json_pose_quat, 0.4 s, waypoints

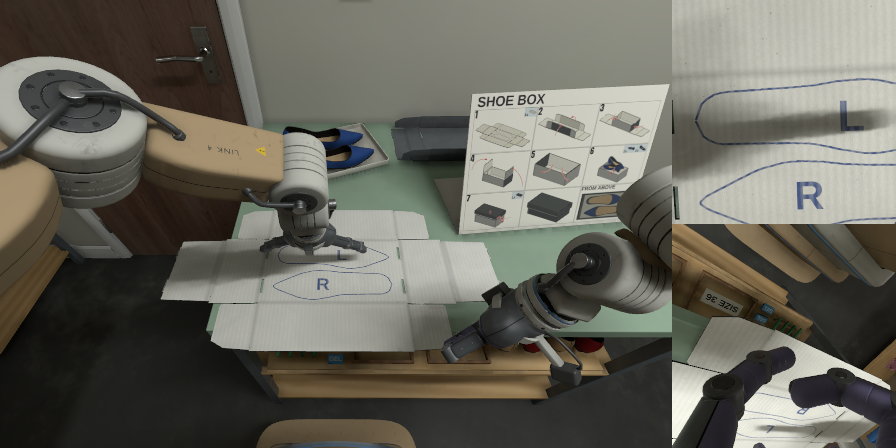R 258 -177 895, 3 38 -93, -55 78 30, 0, tips 0 0 146, 0 11 108. L 470 46 837, 34 1 -94, 0 -100 -1, 126, tips 0 101 127, 0 -102 129. Base. Head 0 50. Camera 99 -2 1369, 64 0 -77, 0 -100 0
{"right": {"position": [0.258, -0.177, 0.895], "rotation": [0.067, -0.277, 0.942, 0.180], "gripper": 0.000, "thumb": [0.000, 0.000, 0.146], "index": [0.000, 0.011, 0.108]}, "left": {"position": [0.470, 0.046, 0.837], "rotation": [0.007, -0.985, 0.001, -0.172], "gripper": 0.126, "thumb": [0.000, 0.101, 0.127], "index": [0.000, -0.102, 0.129]}, "base": [0.000, 0.000, 0.000], "head": [0.001, 0.871]}

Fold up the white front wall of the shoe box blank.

{"right": {"position": [0.228, -0.160, 0.863], "rotation": [0.022, -0.060, 0.983, 0.174], "index": [0.000, 0.012, 0.109]}, "left": {"thumb": [0.000, 0.101, 0.126]}, "head": [-0.001, 0.871]}
